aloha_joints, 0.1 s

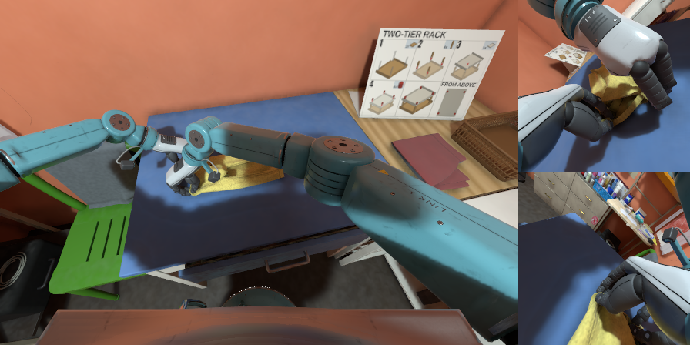R joints 79 -17 -88 50 90 -56 -41, 443 203 795, 1 -7 -100, -18 98 -7, 0, tips 14 43 122, 19 57 125, 5 57 124. L joints 78 52 -89 80 120 -45 -66, 542 224 796, 3 -11 -99, -28 95 -12, 0, tips 17 -43 122, 25 -56 124, 5 -56 124. Torso joints 247. Base. Head 0 55. Camera 165 0 1290, 57 0 -82, 0 -100 0
[1.370, 0.900, -1.548, 1.403, 2.103, -0.794, -1.152, 0.00, 0.017, -0.043, 0.122, 0.025, -0.056, 0.124, 0.005, -0.056, 0.124, 1.371, -0.290, -1.535, 0.870, 1.567, -0.984, -0.710, 0.00, 0.014, 0.043, 0.122, 0.019, 0.057, 0.125, 0.005, 0.057, 0.124, 0.247, 0.000, 0.000, 0.000, -0.001, 0.960]

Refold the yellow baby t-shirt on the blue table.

[1.375, 0.897, -1.554, 1.405, 2.097, -0.797, -1.141, 0.00, 0.019, -0.069, 0.109, 0.020, -0.037, 0.116, 0.005, -0.048, 0.119, 1.372, -0.285, -1.532, 0.876, 1.568, -0.983, -0.710, 0.00, 0.019, 0.068, 0.109, 0.020, 0.035, 0.115, 0.005, 0.048, 0.120, 0.246, 0.000, 0.000, 0.000, -0.001, 0.959]
